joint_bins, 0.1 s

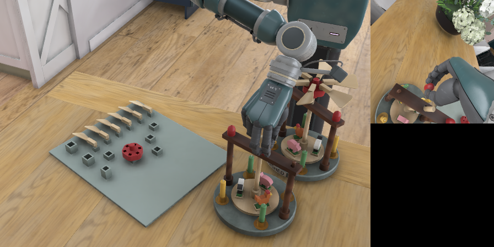R joints 111 23 -107 100 -110 79 -85, 582 4 230, 1 0 -100, 97 -24 0, 11, tips 15 33 124, 23 58 125, 7 60 125, -10 41 57, -22 41 52. Torso joints 639. Base. Camera 1322 143 869, -72 -32 -62, -40 92 0

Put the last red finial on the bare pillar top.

127 119 130 126 129 131 134 0 128 128 128 128 128 128 128 128 128 128 128 128 128 128 128 128 128 128 128
